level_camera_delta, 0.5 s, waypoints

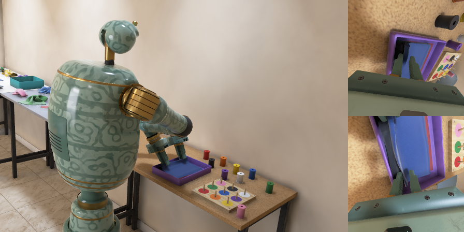R 16 724 1647, 49 86 -16, 64 -48 -60, 17. L 101 724 1742, 36 88 -33, 64 -48 -59, 17. Base. Camera 754, 2 28 96, 100 -8 0

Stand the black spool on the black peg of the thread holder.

R497490504 L496491503500500500501 B500500500
